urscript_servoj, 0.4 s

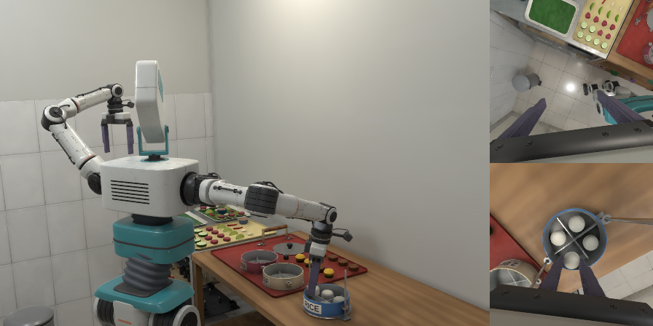R joints 78 122 -98 110 -82 75 60, 163 -556 889, -4 16 -99, -97 -25 0, 39. L joints 13 139 11 96 142 -105 12, 299 395 1285, 0 0 -100, 0 -100 0, 128. Torso joints 391. Base. Camera -1226 -1109 1568, 86 49 -17, 49 -87 -3
servoj([1.3599, 2.1366, -1.7122, 1.9192, -1.4252, 1.3127, 1.0456]) # right
rq_move(178) # right
servoj([0.2233, 2.4183, 0.1879, 1.6672, 2.4798, -1.8389, 0.2131]) # left
rq_move(0) # left
set_torso([0.391])
set_base([0.000, 0.000, 0.0000])

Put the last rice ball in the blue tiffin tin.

servoj([1.3449, 2.0968, -1.8068, 1.8937, -1.4473, 1.2049, 1.0426]) # right
rq_move(179) # right
set_base([0.000, 0.000, 0.0004])
